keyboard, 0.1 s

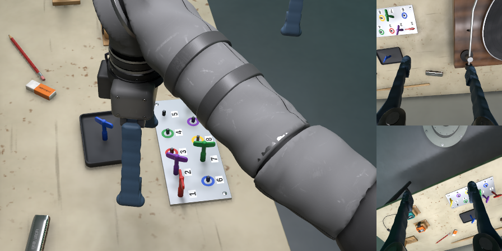R 213 643 930, 0 100 0, -9 0 -100, 124. L -36 632 553, 0 100 0, -9 0 -100, 124. Camera 1678, 3 72 70, 100 -5 0

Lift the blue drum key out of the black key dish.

L> x40
